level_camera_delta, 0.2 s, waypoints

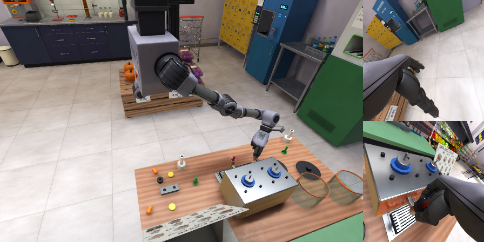R 489 834 723, 0 100 0, -58 0 -81, 33, tips 15 21 124, 22 69 125, 5 70 126, -12 43 56, -28 40 51. L 74 745 1313, 0 100 0, -65 0 -76, 96, tips 15 12 123, 26 -105 124, 5 -106 125, -16 -106 122, -40 -102 103. Base. Camera 1038, 2 64 77, 100 -3 0

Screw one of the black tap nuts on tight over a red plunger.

R500502500500494500501t500499500i500501500m500501500r500500500l500500500 L500500500 B500500500
